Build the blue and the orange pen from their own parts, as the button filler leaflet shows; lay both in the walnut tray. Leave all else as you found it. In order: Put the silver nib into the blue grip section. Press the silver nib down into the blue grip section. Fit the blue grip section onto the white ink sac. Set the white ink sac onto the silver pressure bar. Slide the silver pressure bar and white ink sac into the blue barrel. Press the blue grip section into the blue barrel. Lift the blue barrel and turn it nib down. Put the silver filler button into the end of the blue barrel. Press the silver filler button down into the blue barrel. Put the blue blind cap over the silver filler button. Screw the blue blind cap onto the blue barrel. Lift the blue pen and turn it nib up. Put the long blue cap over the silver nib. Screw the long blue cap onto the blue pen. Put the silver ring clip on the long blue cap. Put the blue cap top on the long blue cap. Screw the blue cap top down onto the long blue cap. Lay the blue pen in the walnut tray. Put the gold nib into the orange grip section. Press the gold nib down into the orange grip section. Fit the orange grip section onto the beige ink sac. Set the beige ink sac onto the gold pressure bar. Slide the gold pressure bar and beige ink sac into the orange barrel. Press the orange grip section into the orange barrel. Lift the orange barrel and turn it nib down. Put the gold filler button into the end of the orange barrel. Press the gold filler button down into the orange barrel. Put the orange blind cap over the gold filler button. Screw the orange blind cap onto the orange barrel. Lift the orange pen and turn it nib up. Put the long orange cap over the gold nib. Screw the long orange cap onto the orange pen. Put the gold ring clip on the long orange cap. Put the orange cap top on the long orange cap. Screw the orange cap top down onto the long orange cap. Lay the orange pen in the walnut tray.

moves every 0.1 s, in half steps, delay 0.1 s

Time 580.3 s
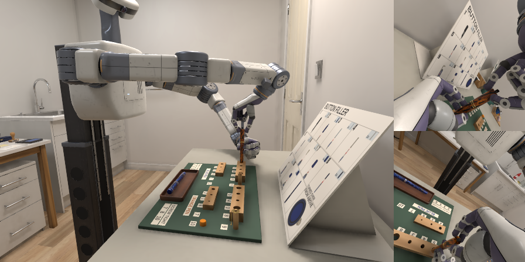C512 R540543459497600502408497538012t515531624i524560625m506556626r490540566l479539560e494491417 L541563460442499418419492558009t514466624i524443626m505442625r490457556l478459551e511510560

Rt501512497i499495499m500498498r500500497l501500497
R500500498500506500500m500496498
R500502498498538500500t500508498r500500497l501500497e493498450
R500502500498576500500r500500497l501500497
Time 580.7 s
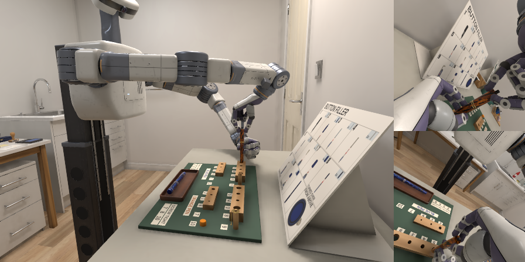C512 R540543459498600501412497548009t515534624i524559625m506557625r490540563l479539557e494491413 L541563460442499418419492558009t514466624i524443626m505442625r490457556l478459551e511510560

R500500498498598502500r500500497
R500500498500606502500t502509497r500500497l500500498e465504378
R500498500500606502500t502511496m499495498r500500497l500500498
R498498500498606502500i499495498l500501498
